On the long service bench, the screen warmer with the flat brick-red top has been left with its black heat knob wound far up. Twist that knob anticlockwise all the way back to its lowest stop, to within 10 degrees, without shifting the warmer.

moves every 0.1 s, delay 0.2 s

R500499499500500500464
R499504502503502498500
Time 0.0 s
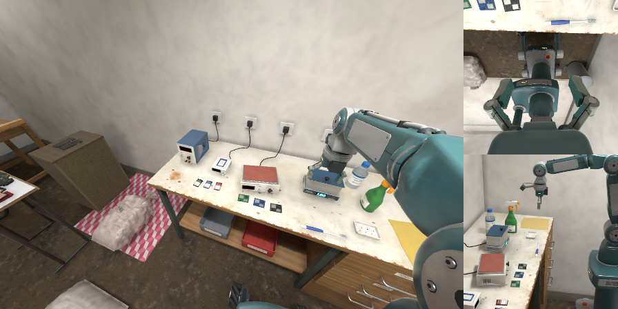C538 R568594334499600500596501472070

R498512506508505496500
R495522510515509494500
R492530514520512492500
R489534517524512492500
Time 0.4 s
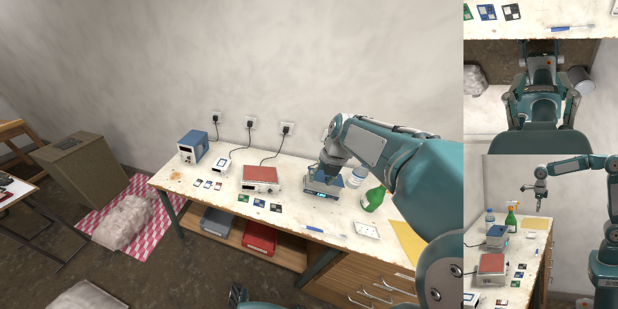C538 R567598337504600507594499467034

R489536518526511493500
R489535517526509497500
R490533517525506501500
R490532516524503504500
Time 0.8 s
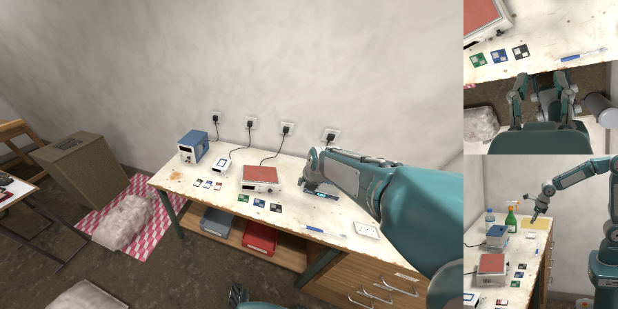C538 R563614344519591538587503451034

R489535515523500509500
R490533513520498513500
R493526510515497513500
R493521507511495513500
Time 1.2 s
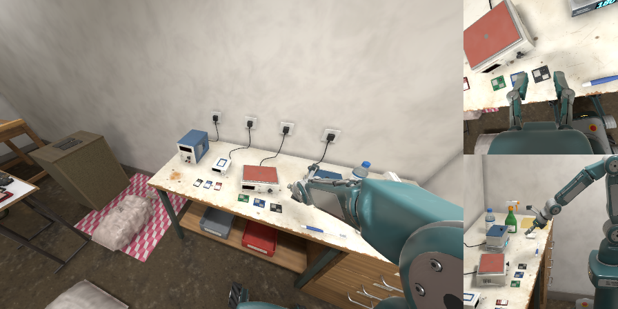C538 R559629351514574565584526452034

R493518507509495514500
R492520509509494517500
R491524512510491521500
R491525512510489524500
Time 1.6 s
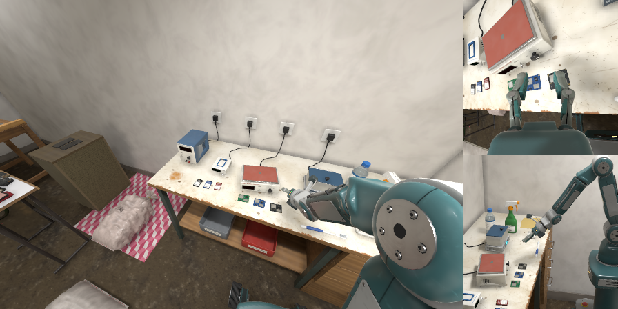C538 R555638356496563577579550463034

R491524511509488526500
R492522509507489524500
R494520507506490521500
R496515504504492517500
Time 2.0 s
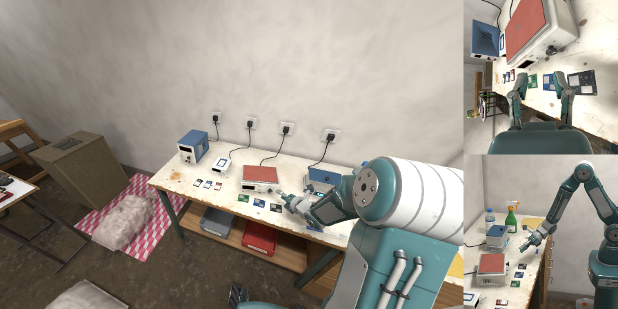C538 R551649361464545582560578483034

R497511502503493513500
R499505500502496508500
hold
R500499499
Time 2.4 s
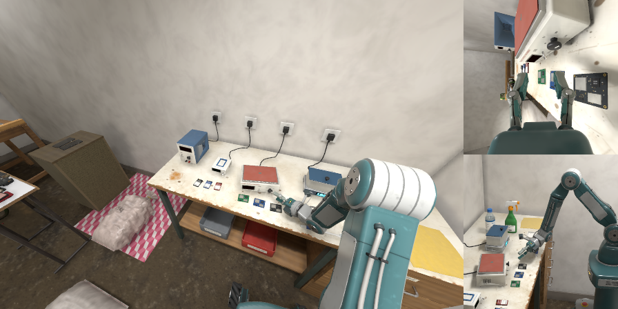C538 R549656363446530579542591494034

R500499499
hold
hold
R500498499
R500497499
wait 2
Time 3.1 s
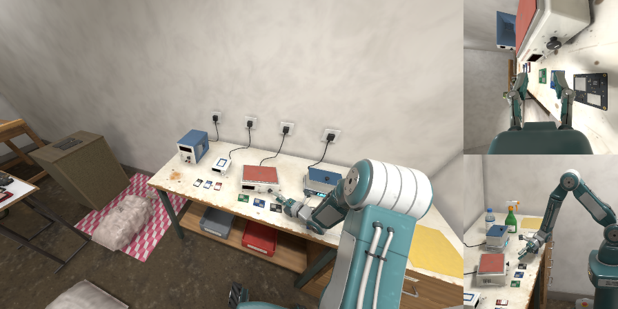C538 R549656363446529579540591494034

R499507505
R497515513
R496517520
R495515522
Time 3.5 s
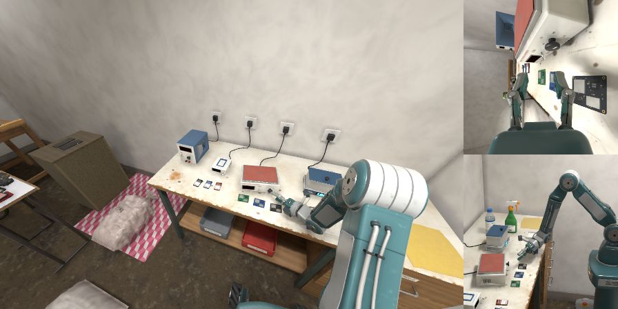C538 R549658365446529579540591494034

R495509521
R495504519
R497500513
R499499507500500500488
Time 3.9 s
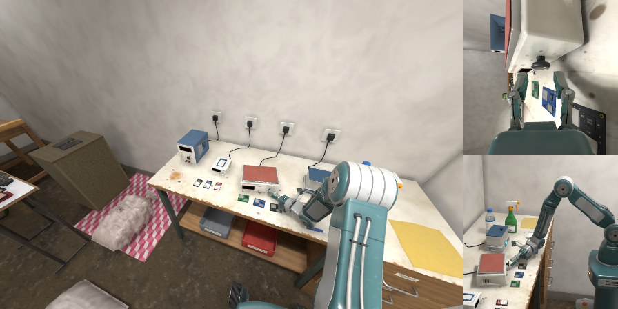C538 R547664375446529579540591494034

hold
hold
hold
R500497499500500499500
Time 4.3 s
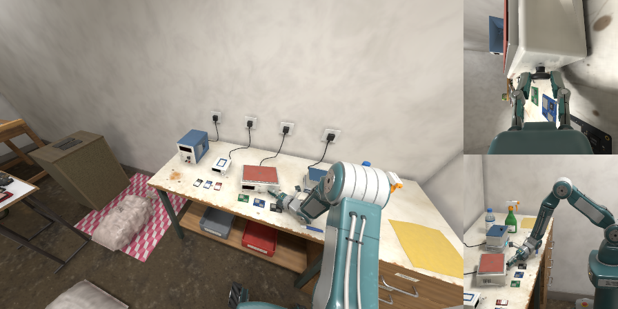C538 R546665378446529579540591494025

R500497499500500494494
R500497499499500487500
R500497500498500480500
R500497500498500475500
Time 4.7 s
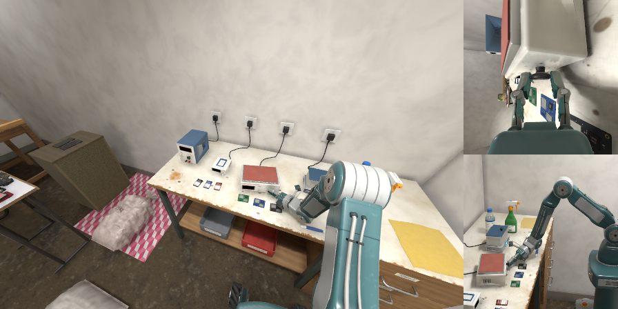C538 R546664378448533578546589493025

R500496500498500472500
R500496500497500472500
R499496500497500472500
R499496500498500473500
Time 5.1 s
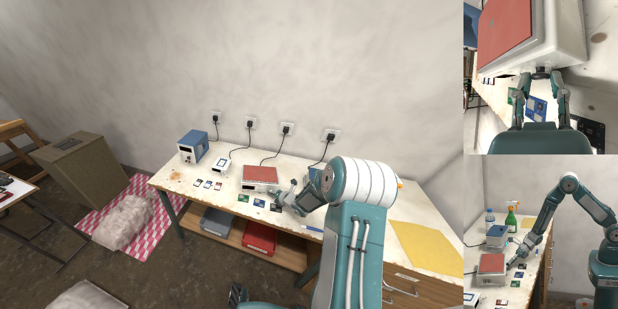C538 R546664378464554576576564490025

R499496501498500474500
R499496501498500476500
R499496501498500478500
R499496501499500480500
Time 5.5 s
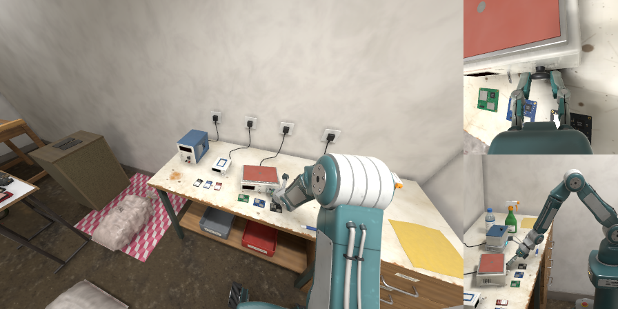C539 R549665376487568572595529489025

R499496501499500482500
R498496501499500482500
R498496501499500482500
R498496501499500482500
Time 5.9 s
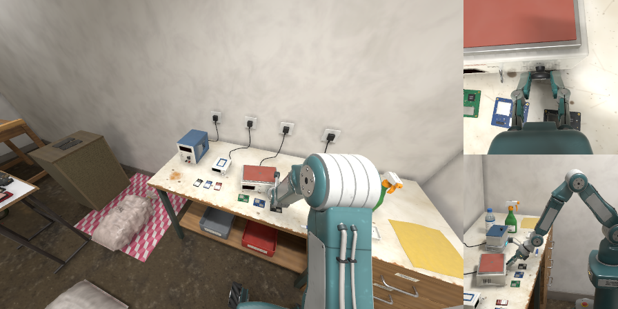C539 R549665376508571570599500489025

R498496502499499479500
R498497501498499475500
R498497501498499472500
R498497502498499472500
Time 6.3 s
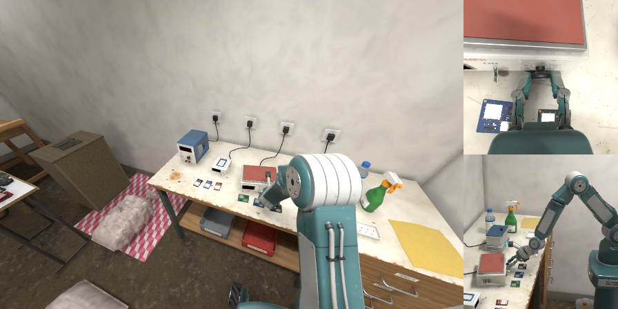C539 R548665376529568567595470489025

R498497502498500472500
R498497502498500471500
R498497502498499473500
R498497502498499477500
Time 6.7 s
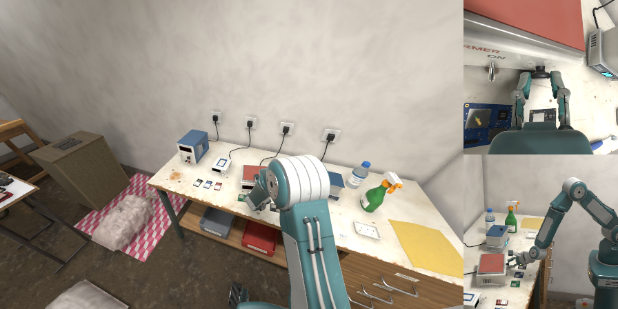C538 R545665377557553563574434490025

R498497502498499482500
R499497501499499487500
R499497501500499492510
R499497501501499496508
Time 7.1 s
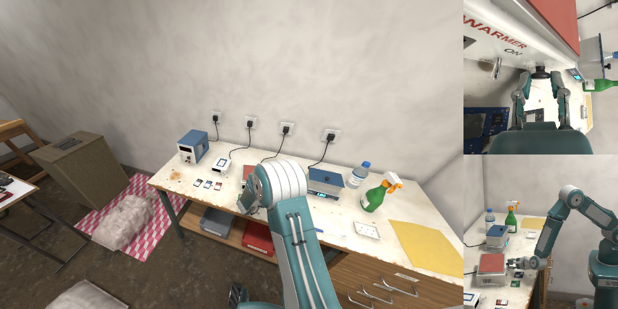C539 R548665376569536563550414495025

hold
R501499499500500500500
R501499499500500503500
R501498499501500509500
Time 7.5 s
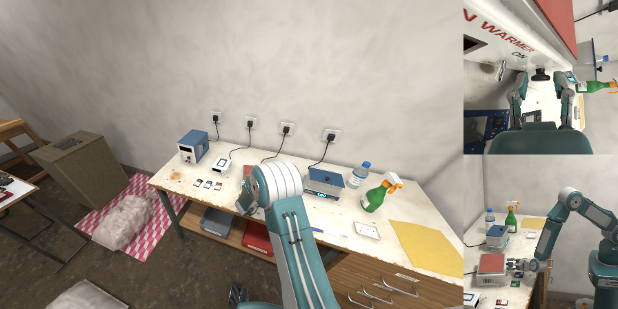C539 R548665376570532563546411495033

R502497499502500517500
R502497499503500525500
R502498499504500531500
R502498499504499535500
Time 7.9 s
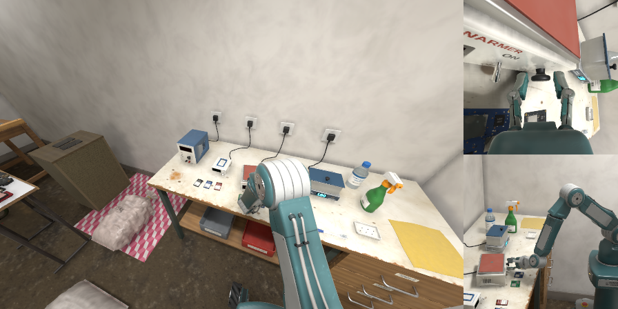C539 R548665377564543564561421493033

R502497499504499535500
R502497498503499532500
R501498498503499528500
R502498498502500524500
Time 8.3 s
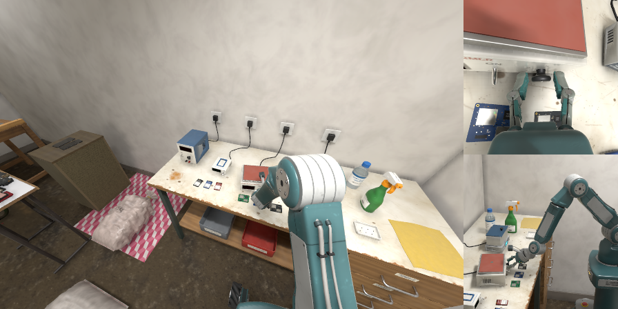C539 R548665377536564568591460489033

R502499499502500521500
R502498499502500518500
R501498499502500518500
R501498499502500518500
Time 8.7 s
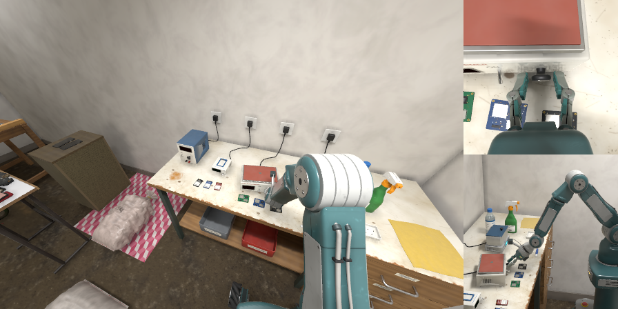C539 R548665377512570570599494489033

R501499499502500519500
R501499499503499520500
R501499499503499521500
R501499498503500527500
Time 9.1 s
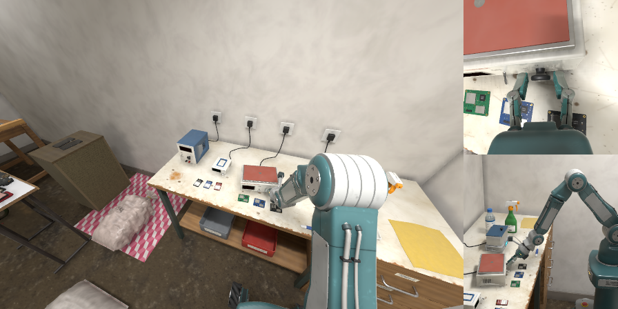C539 R549665377494569572597521488033

R501499498503500532500
R501500498504499535500
R501500498504499535500
R501499498503499529500
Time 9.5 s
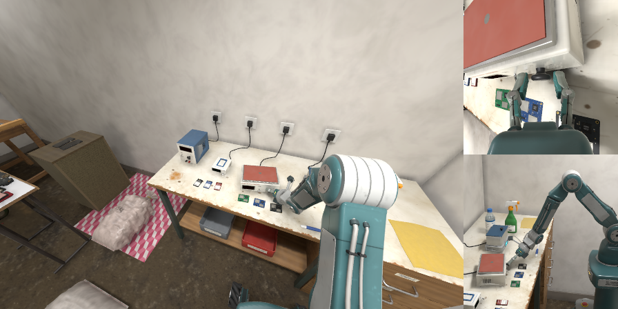C539 R549665376467557575581559490033

R501499499503499521500
R500499499502500512500
hold
hold
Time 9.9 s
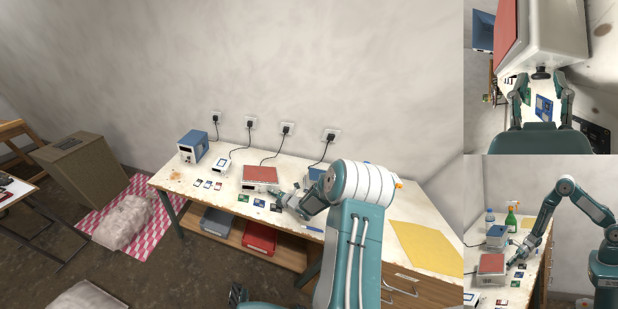C538 R546664378450538578553585493033

R500498500500500500488
hold
hold
R500498499
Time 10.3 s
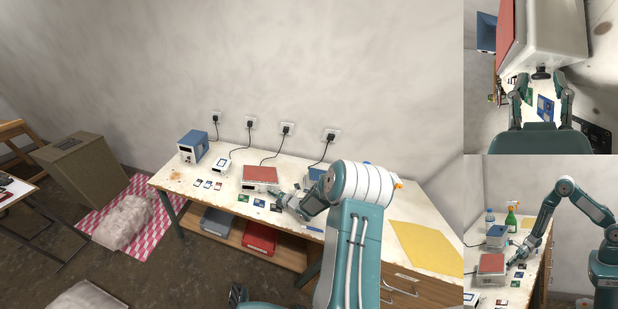C538 R546664378450537578551586493030

hold
R500498499500500495494
R500498500500500489500
R500498500499500482500
R500498500498500476500
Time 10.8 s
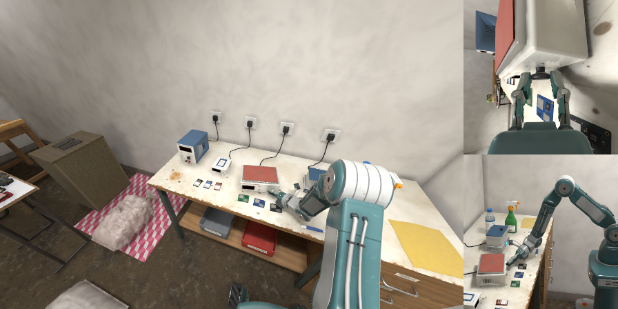C538 R546664378451539578554584492025

R499498500497500472500
R499498500497500471500
R499498501497500472500
R500497501497500473500
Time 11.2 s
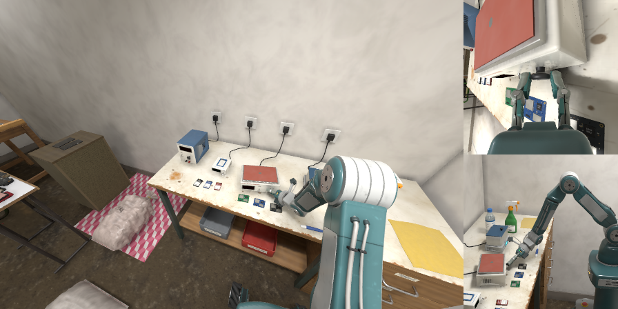C538 R546664378466556576578561489025

R499497501498500475500
R499498501498500479500
R499497501498500481500
R499497501499500482500
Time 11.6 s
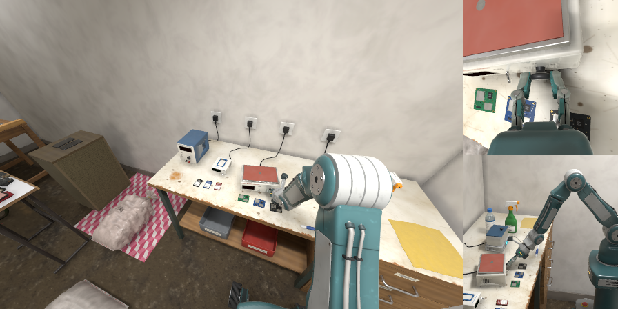C539 R549665376490568572596525489025

R499497501499500482500
R499497501499500482500
R498497502499500482500
R498497502499500479500
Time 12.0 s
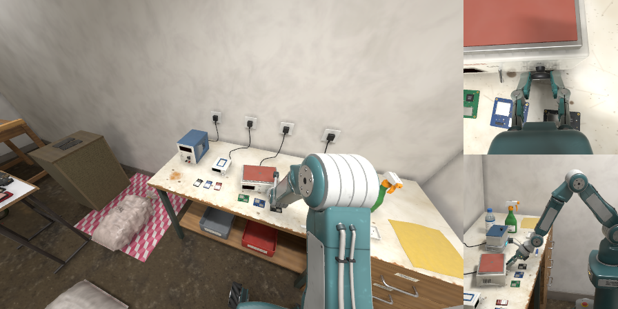C539 R549665376510571570599497489025

R498498502498500475500
R498498502497499473500
R498498502497499472500
R498498502498499471500
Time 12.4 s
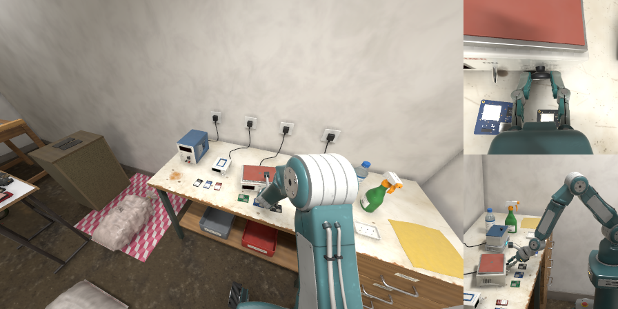C538 R545664377534566566593465487025

R498498502498499472500
R498498502498499475500
R498498502498499479500
R498498502499499485500
